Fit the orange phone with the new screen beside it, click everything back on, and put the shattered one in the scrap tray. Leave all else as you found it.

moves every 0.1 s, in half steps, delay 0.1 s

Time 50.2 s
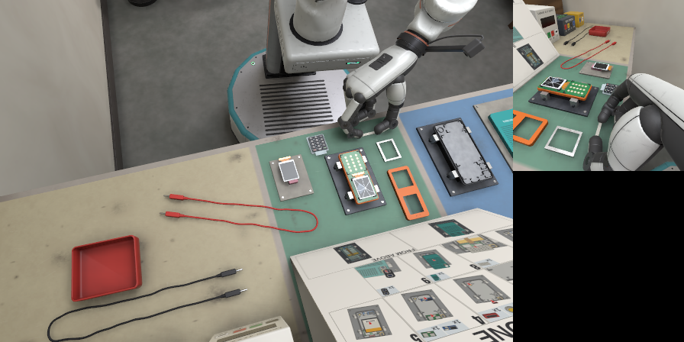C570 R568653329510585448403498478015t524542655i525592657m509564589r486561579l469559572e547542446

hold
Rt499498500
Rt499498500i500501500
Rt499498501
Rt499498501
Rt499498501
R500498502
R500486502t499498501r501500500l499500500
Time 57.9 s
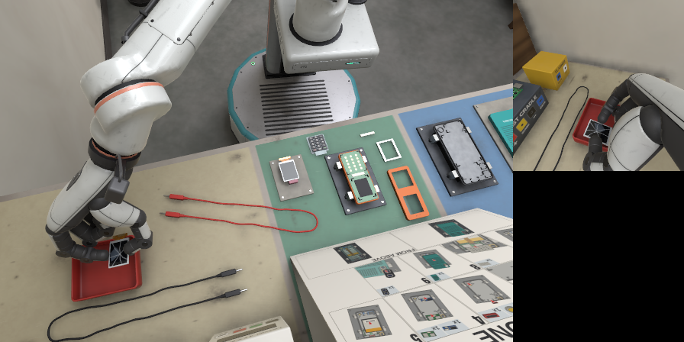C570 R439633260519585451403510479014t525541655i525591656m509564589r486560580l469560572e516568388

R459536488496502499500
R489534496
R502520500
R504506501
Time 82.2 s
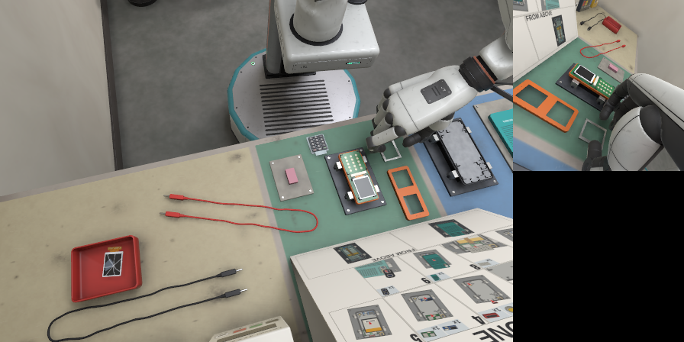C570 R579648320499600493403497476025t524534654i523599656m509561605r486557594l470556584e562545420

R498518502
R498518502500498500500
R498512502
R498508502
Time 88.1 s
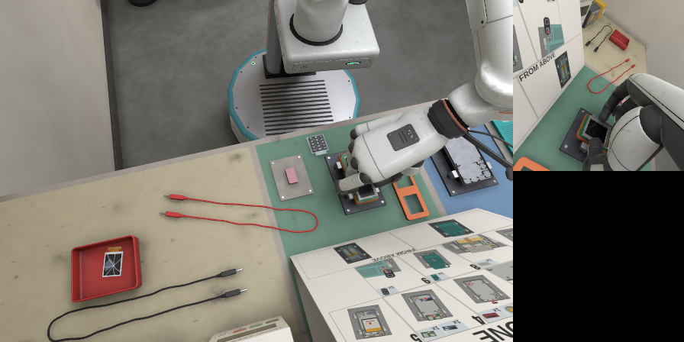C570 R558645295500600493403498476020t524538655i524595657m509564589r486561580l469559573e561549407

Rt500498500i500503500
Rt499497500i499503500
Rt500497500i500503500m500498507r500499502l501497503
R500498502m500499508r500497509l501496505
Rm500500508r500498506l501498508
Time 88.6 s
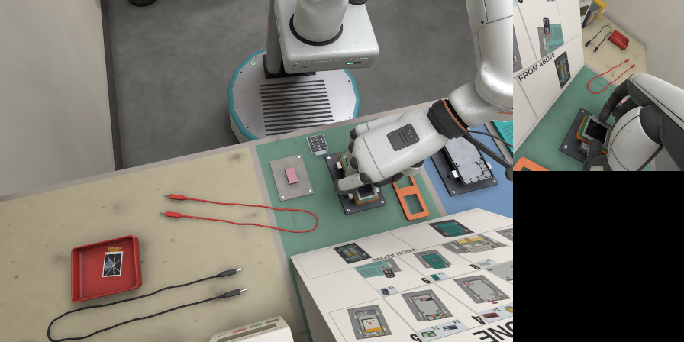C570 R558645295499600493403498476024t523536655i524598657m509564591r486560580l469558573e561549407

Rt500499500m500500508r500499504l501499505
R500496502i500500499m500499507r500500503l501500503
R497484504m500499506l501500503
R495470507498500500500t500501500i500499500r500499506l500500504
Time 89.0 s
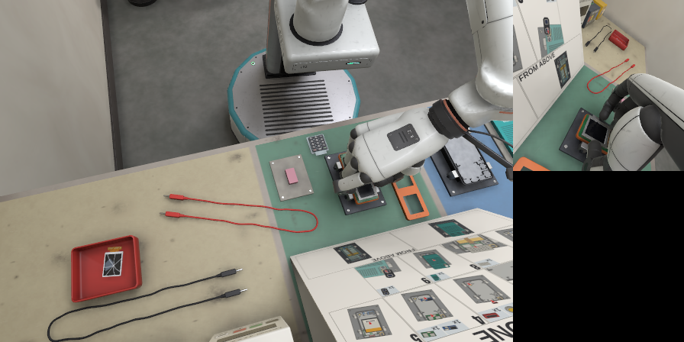C570 R558645295499600493403498476025t523534655i524599656m509562603r486558588l470555581e561549407

R480466529490500498500t500504499i500497499m499500500r500499504l500500502
R462472554485500495500t500502500i500498500m499500500r500500503l500500502
R448480574479502494500t500503499i500498499l501500500
R442488583476502496500t500499500i500500501m500500501r500500501l501500501
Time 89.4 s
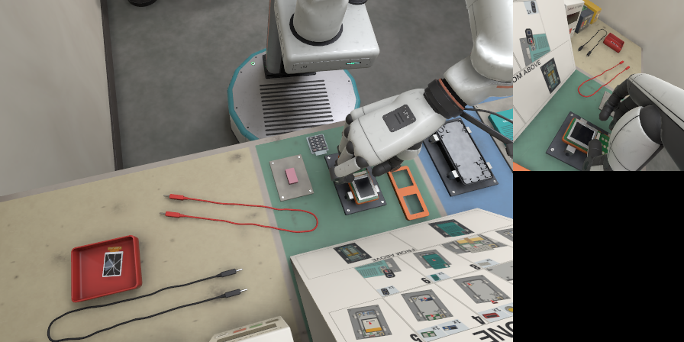C570 R552638302502599485403498476022t524537654i524597656m508562605r486557593l469555584e555543424

R439502586474502495500
R445516579476502496500t500499500
R454530565482502497500
R470538543488502498500
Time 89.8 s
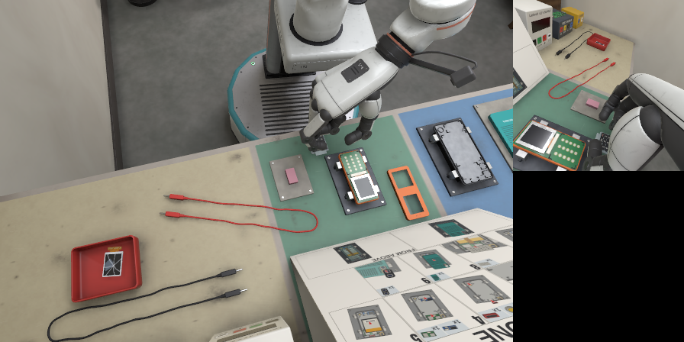C570 R541639318505594468403498477022t524536654i524597657m508562605r486557594l470555585e549542445

R486540522
R495534505
R498520500
hold
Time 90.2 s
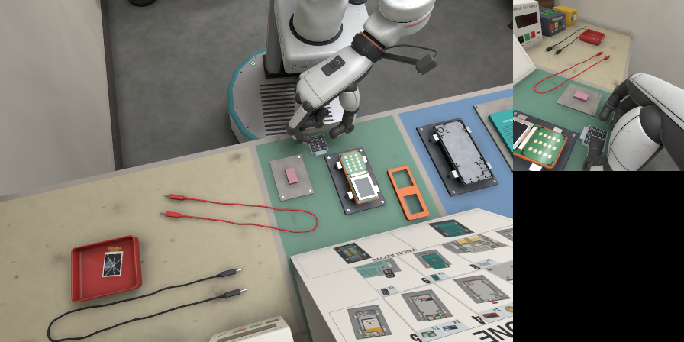C570 R538647323507592462403498478022t524536654i524597657m508562605r486557594l470555585e549542449

R500498500
hold
hold
hold
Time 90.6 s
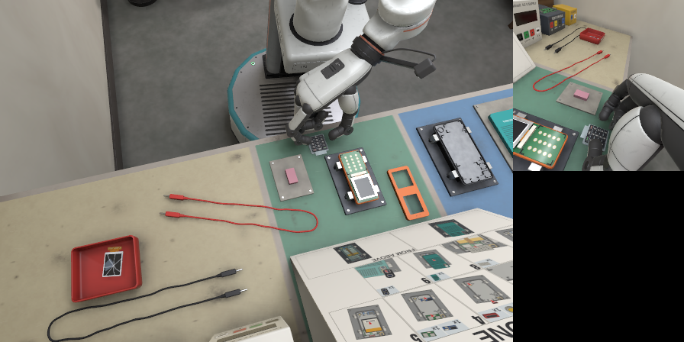C570 R538648323506593463402498478022t524536654i524597657m508562605r486557594l470555585e549542449

R500510500
R500520500
R500520500
R500512500
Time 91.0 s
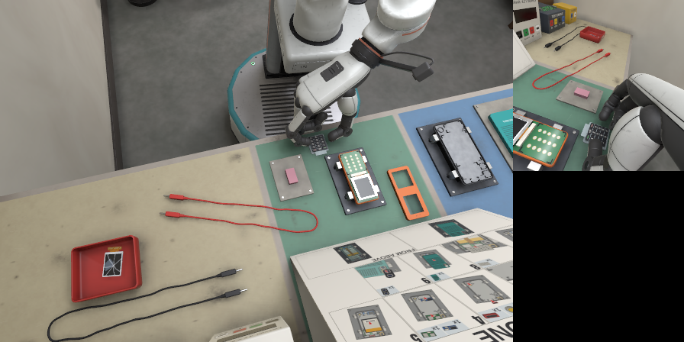C570 R538650323506593463402498478022t524536654i524597657m508562605r486557594l470555585e549542447

hold
hold
hold
Rt501506501i501494500
Rt501511501i501488500
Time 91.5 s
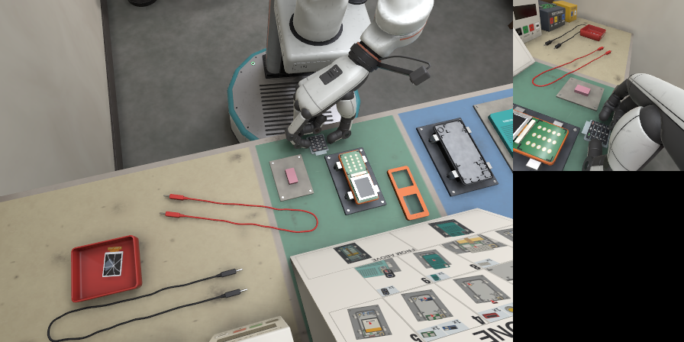C570 R538652323506593463402498478020t524537654i524596657m508562605r486557594l470555585e549542446

Rt501511500i501488499
Rt500501500i500499499
Rt500499497i501497497m500500499r500500499l500500499
Rt500501497i501495497m500500496r500500496l500500497
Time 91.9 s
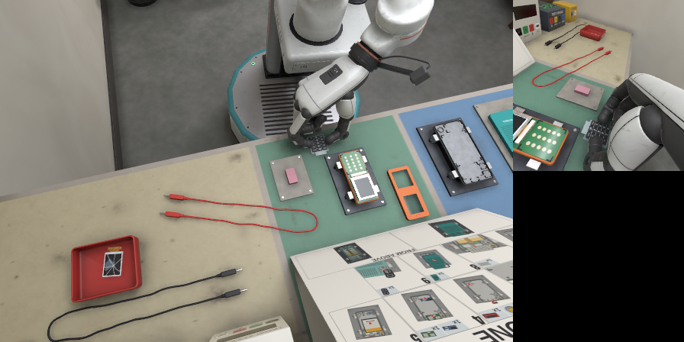C570 R538652323506593463402498478014t524542656i525591657m509562605r486557594l470555585e549542446

Rt501503497i501494497m500500495l501500496
Ri500495498m500500495r500500496l501501496
Rt501507498i501494498m500500496r500500496l501501496
Rm500500496r500500496l501501496
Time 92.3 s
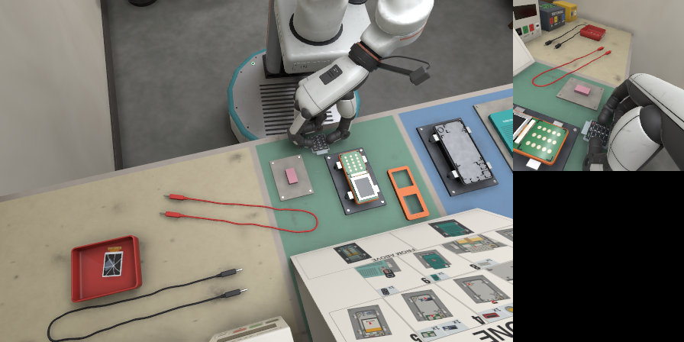C570 R538652323506593463402498478015t525540654i525590656m509562600r486557589l470556580e549542446

Rt500507498m500500496r500501496l501501497
Rm501500496r500501496l500501497
Rm501500496r499501496l500501497
R498492502m500500496r499501496l500501497
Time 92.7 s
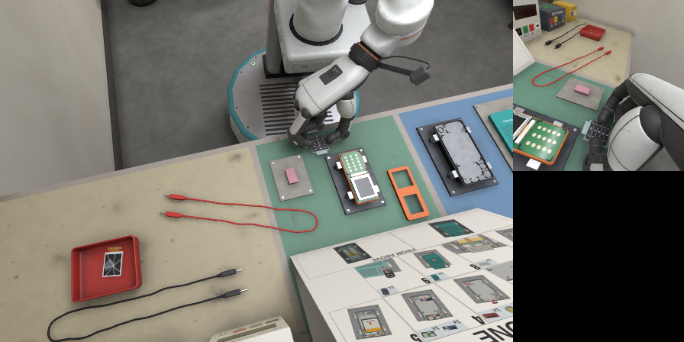C570 R538652323506593463402498478014t524540654i525590657m509562594r486558584l470557576e549542446

R498480502m500501496l500501497
R502462498
R507444493m500502498r500502498l500501499
R524444482500498500500
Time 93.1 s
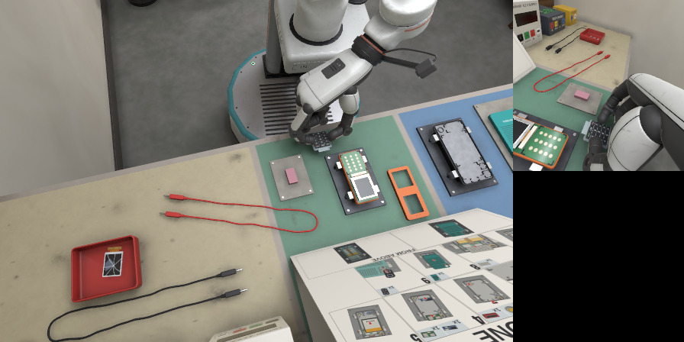C570 R538646323506593463402497478015t524540654i525590657m509563590r486558581l469559573e549542449

R546460462
R560484450r499502499
R558504450
R548512458
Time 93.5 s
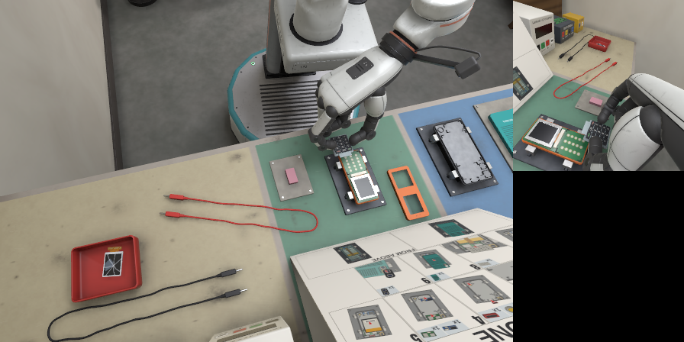C570 R548639314506593463403497477016t524540654i525590657m509564589r486561579l469559572e549542444

R534512472
R519508485
R507502495
hold
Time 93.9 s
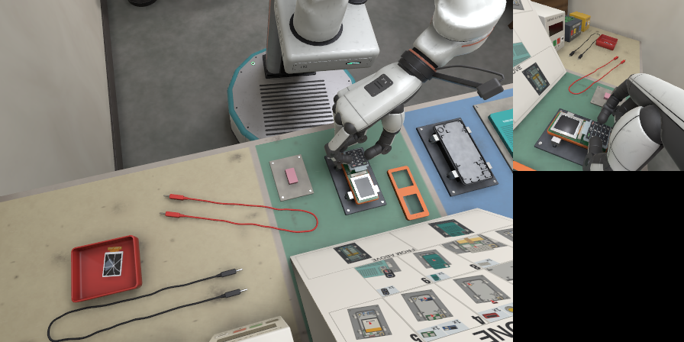C570 R555641309506593463403497478016t524540654i525590657m509564589r485561579l469559572e552542434

hold
hold
R496500497502500500500
R496502497506500501500
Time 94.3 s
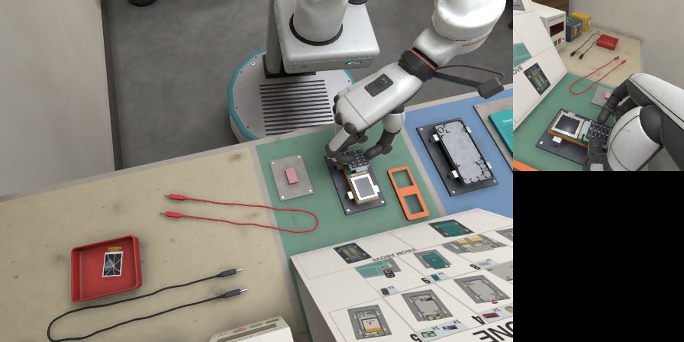C570 R555641309506593463403497477016t524540654i525590657m509564589r485561579l469559572e552542435

R496506497
R498510500502500500500
R498510500
R500508502
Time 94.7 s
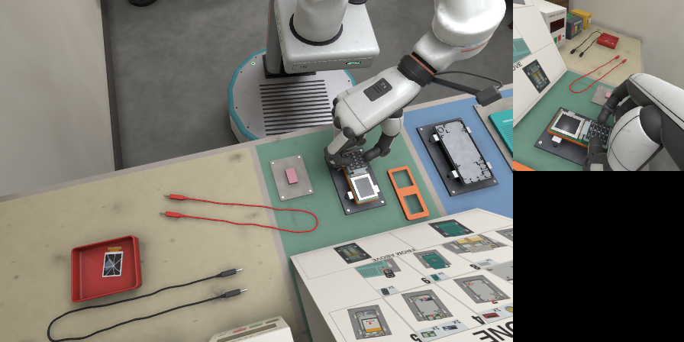C570 R554643308506594466403497477016t524540654i525590657m509564589r485561579l469559572e553542432

R500508502
R500508502t500505498i500495498
Rt500502499i500498499
Rt500499500i500501500
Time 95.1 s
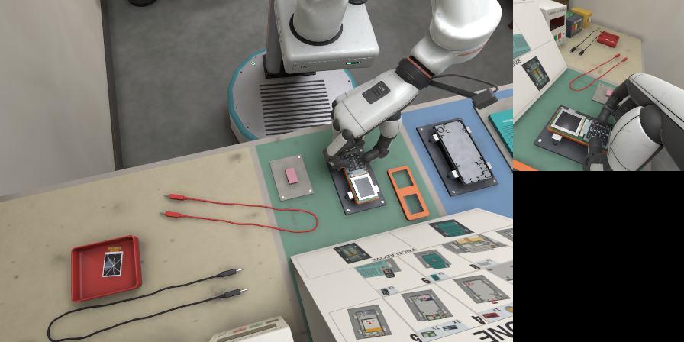C570 R554645308506594466403497477016t524540654i525590657m509564589r485561579l469559572e553542431

Ri500502500
R498500500t500498500i500503500
Rt500497500i500503500
Rt500494500i500504500
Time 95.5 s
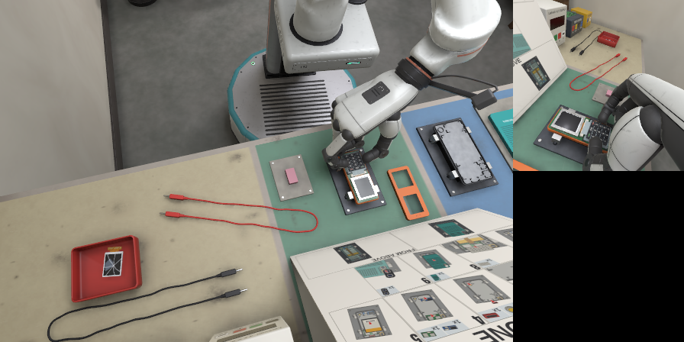C570 R554645308506594466403497477018t524539654i525593656m509564589r485561579l469559572e553542431

Rt499494500
R500500502
Rt499500500i499502500m500499504r500499502l500499502
Rt500502500m500499508r501495505l499499505
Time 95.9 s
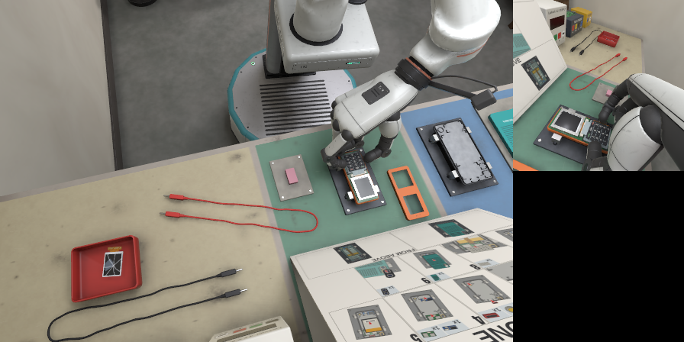C570 R554645308506594466403497477026t523533654i525596657m509564589r485561579l469559572e553542431

Rt500503500m500499508r501499507l500498505
Rm500500509r501499505l501498507
Rm500499507r499502506l501499504
Rm500499506r499501505
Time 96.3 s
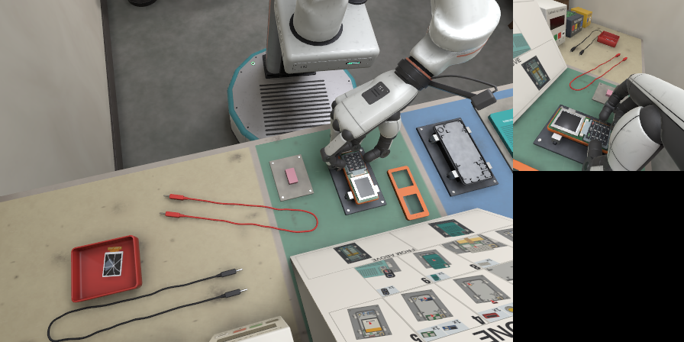C570 R554645308506594466403497477023t524536654i524597657m509563600r486558587l469557580e553542431

R500496500l501500502
R500484500m500500502r500500502l501500502
R504472499t500497501i500503500r500499502l501500502
R528468489t499495502i499505501l501500502
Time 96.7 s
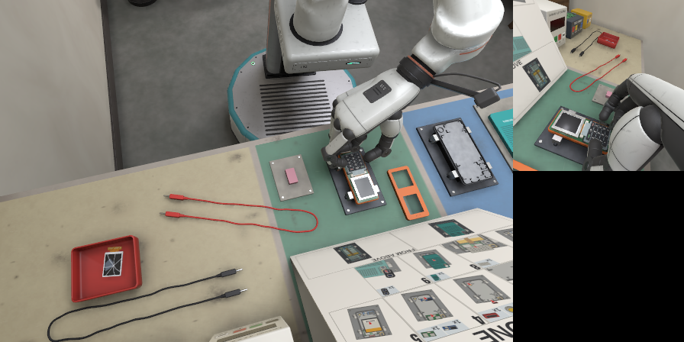C570 R554643308505594465403497477022t523536654i524597657m509562605r486559591l469557582e553542432

R555472476r500499501l501499501
R575480467498500500500r500499501l500499501
R582490462r500499501l500499501
R586502461496500499500
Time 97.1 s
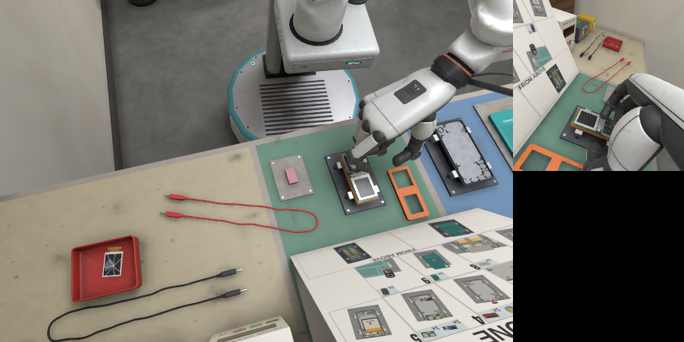C570 R567637302505593465403497477030t523531656i523602658m509562605r486558593l469556584e556543427

R582514462
R564528471496498497500
R540540483
R516540493
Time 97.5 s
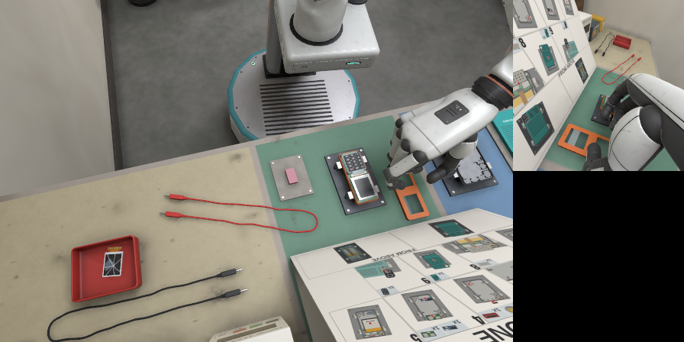C570 R583642295505593463403496478030t523531656i523602658m509562605r486557594l469555585e564546416

R504532499
R498516502
hold
hold
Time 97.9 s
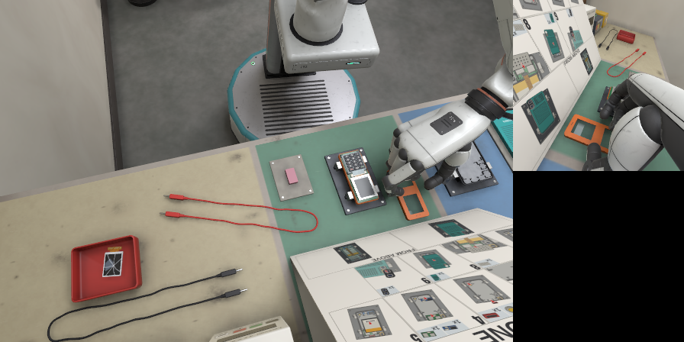C570 R585648294506593463403497477030t523531656i523602658m509562605r486557594l469555585e566548412

hold
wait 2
R495510503500502500500
R495520503500504500500
R496520501
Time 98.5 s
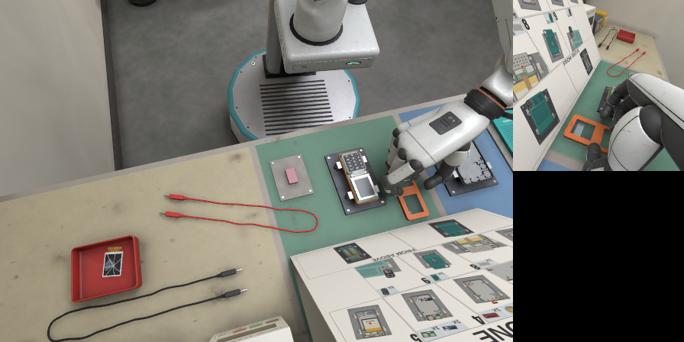C570 R585649294506593463403497478030t523531656i523602658m509562605r486557594l469555585e566548412

R498514502
hold
hold
Ri500500501
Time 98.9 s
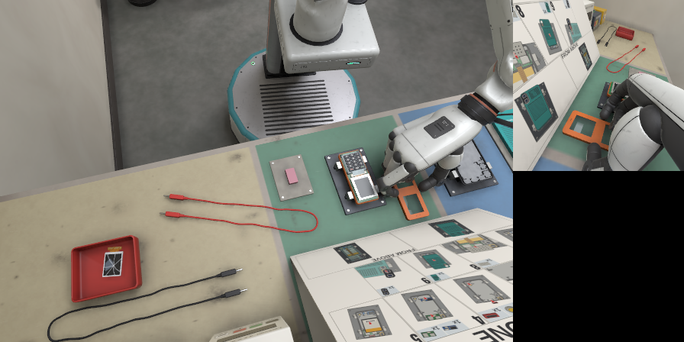C570 R584652294505593463402497479029t523531656i523602657m509562605r486557594l469555585e567549411

Rt501506498i501495499
Rt502511499i502489499
Rt500501500i500499499
Rt500501500i500499499m500500497r500500497l501501498
Rm500500495r500500496l501501496
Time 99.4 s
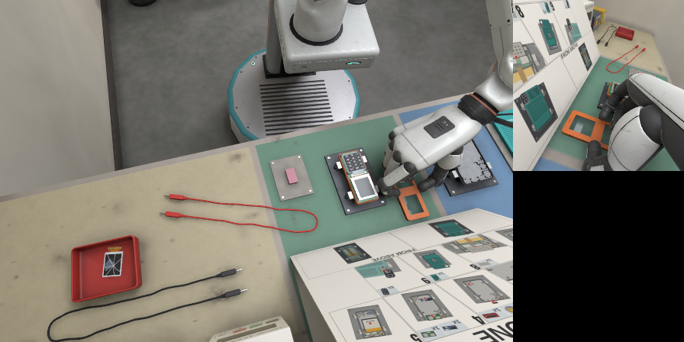C570 R584652294505593463402497479024t524534656i524598658m509562605r486557594l469555585e567549411

Rt500504498i500497498r500500496
Rt501505498i501495499m500500496r500501496l500501497
hold
Rt501506498i501494498m500500497r500501497l500500498
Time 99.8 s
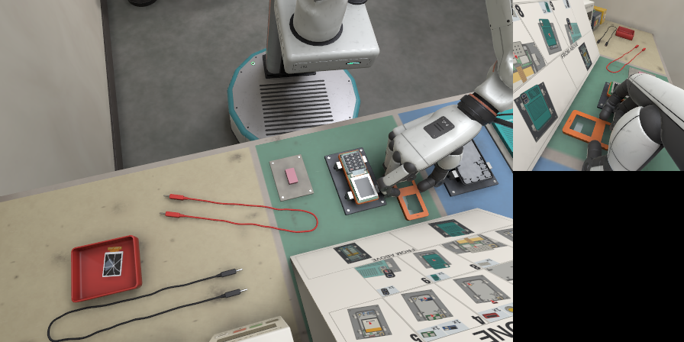C570 R584652294505593463402497479024t523535655i524599656m509562600r486558589l470556580e567549411

R500492502t500506498m500500497r500501497l501500498
R498480502t500507498i501493498m500500497r500501497l501501497
R496460501
R494444501t500508497i501492497m500501497r500501498l500501498
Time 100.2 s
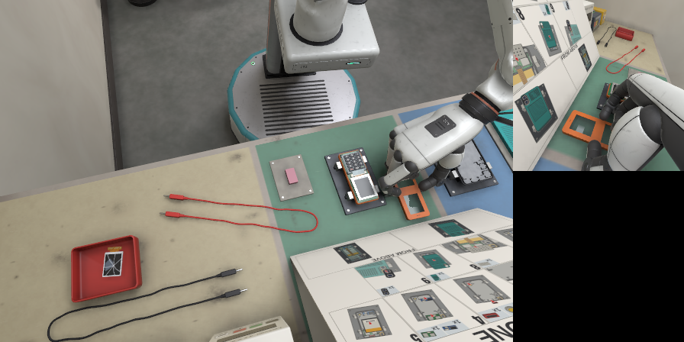C570 R584649294505593463402497479024t524535655i524599657m509562596r486559585l470558577e566548412

R476442508t500509497i501491497m500501497r499501497l500500498
R446454517
R423472520500498500500t501510497i502490497m500500497r500501497l500501498
R414488523
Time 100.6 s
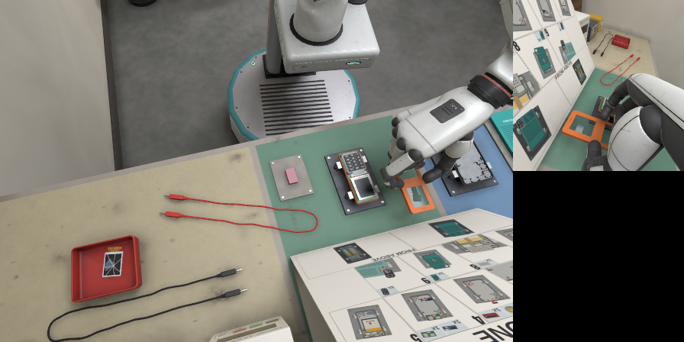C570 R578639296505593463402497479025t524535655i523599657m509563593r485560582l469558575e562545418

R417500521498498500500
R423508520i501490496m500501498r499501499l500500499
R444514516
R468516510
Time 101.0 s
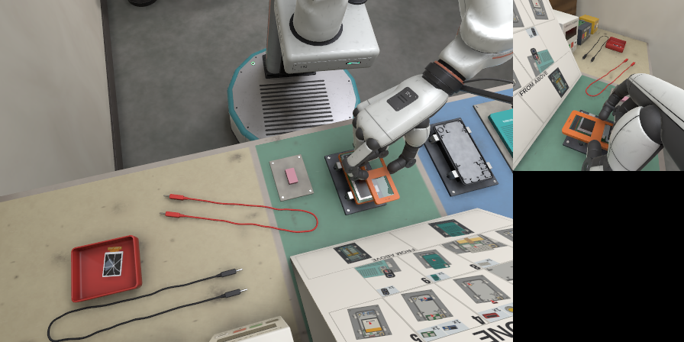C570 R561639300507592462403498476025t524535655i524598657m509563590r486561580l469559573e555543427

R485514505
hold
hold
hold
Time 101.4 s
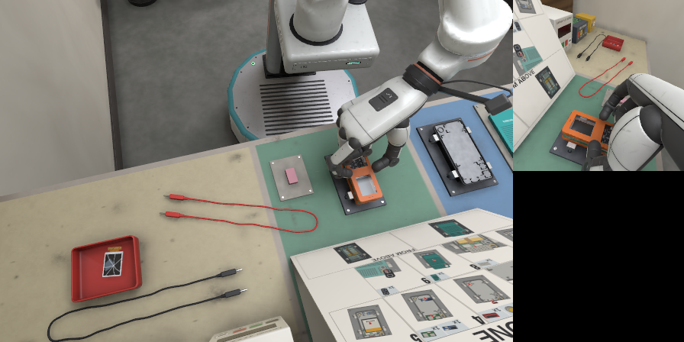C570 R556642302507592462403498477025t524535655i523598657m509564589r485561580l468559573e554543428

R500502502498498502500
R499506504497496504500
R499508504
R500508502
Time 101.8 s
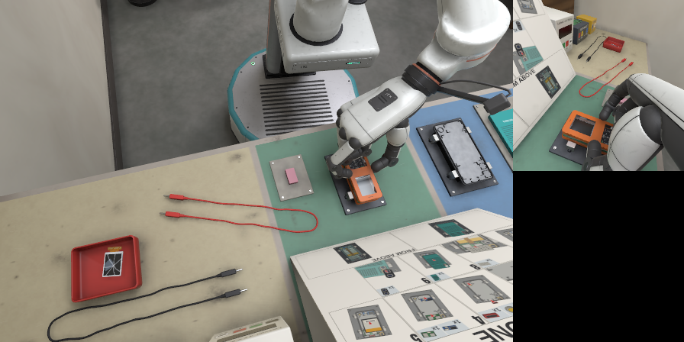C570 R556642302506592461403496475025t524535655i523598657m509564589r485561580l468559573e554543428

R498510502
R498510502t500508497i502492497r500500499
Rt500503499i501497499
Rt499500500i500501500r500500501
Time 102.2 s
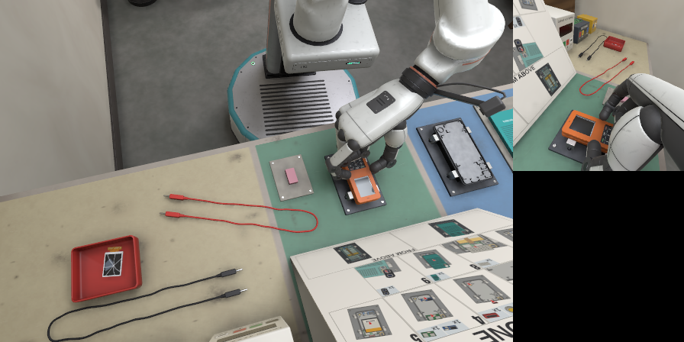C570 R556645302506592461403496475025t524534655i524598657m509564589r485561580l468559573e555543428

Rt499499500i499502500r500500501
Rt499498500i499503500
Rt499497501i499503500
R500498500498500500500t498496503i499503502r500500499
R500498500t499496503
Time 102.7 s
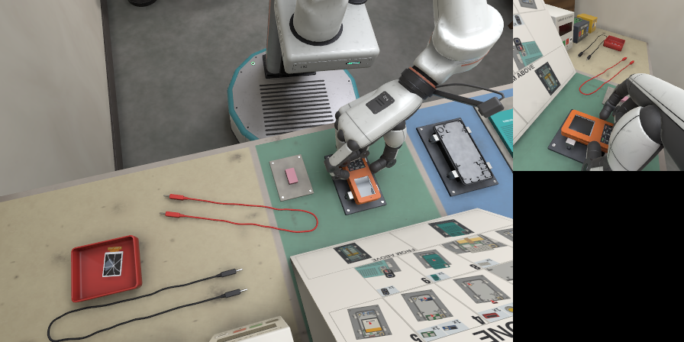C570 R556645302506592461403496475029t524532655i523601657m509564589r485561581l468559573e555543428

Rt500499501m500499505r500499502l500499502
Rm500499508r500496505l500499505
Rm500499508r500497509l501498505
Rm500500509r500500506l502498507
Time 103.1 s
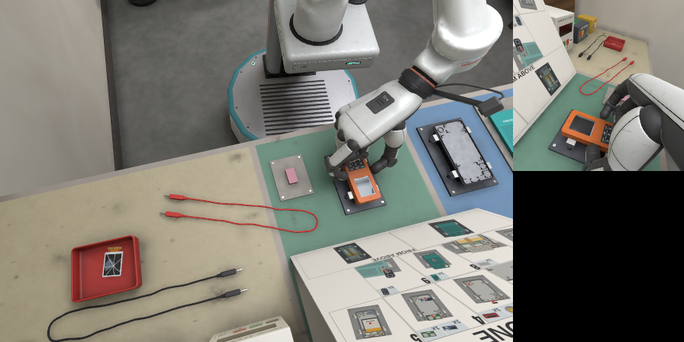C570 R556645302506592461403496475032t523530658i523603659m509563594r486559583l468558575e555543428

Rm500499508r500500504
Rr500500503l501499505
R500492502m500499503r500499504
R500486502
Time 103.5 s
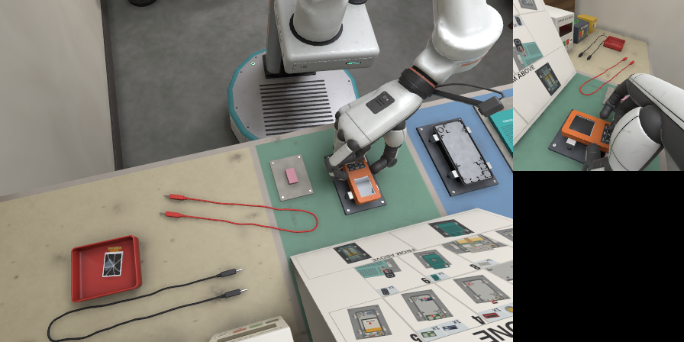C570 R556645302506592461403496475031t523530657i523603659m509562604r486558590l470556582e555543428

R500482500r500500502l501500501
R498482500502500500500t501503497i501497497
R498488500506500501500t501505497i501495497r500500501
R498496500512500502500i501495498
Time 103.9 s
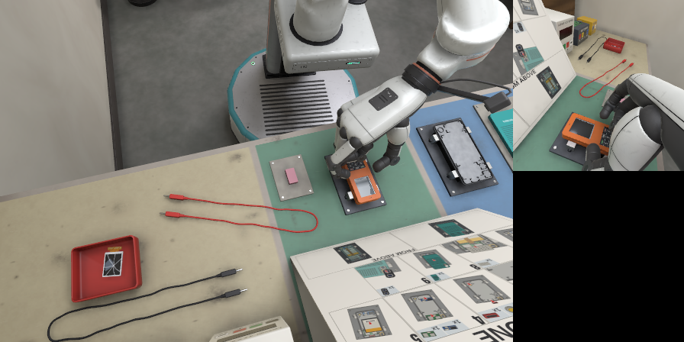C570 R556642302506592461403496475030t523531657i523602658m509561605r486557593l470555584e554543429

R498500498519500506500t500503499i501495500
R498500498525500507500
R500500498530500505500t500503500
R500500498530500505500t500504499i500498499r500500499
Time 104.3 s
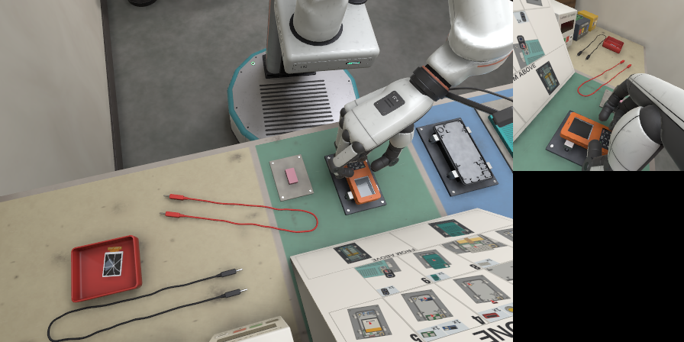C570 R556641302502597474403496475022t524535654i524596656m509561605r486557594l470555584e556544423

R500500500524500504500t500501500i499499500r500500501
R498502500516500503500t500501500i500497500r500500499
R498504500t501505499i501493498m500500496r500501496l500501497
R498506500t501500500i500501500m500500501r500500501l500500501
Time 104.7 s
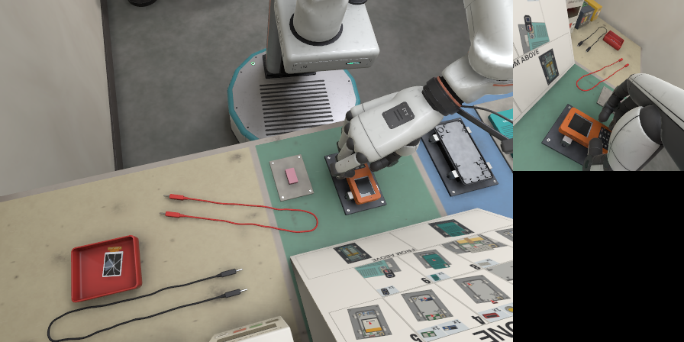C570 R556642302499600492403497475018t524538654i524593656m509561605r486557593l470555584e558546415

R498508502t500499501r500500502l500500501
R500508502
R500506502500502500500
R499506504
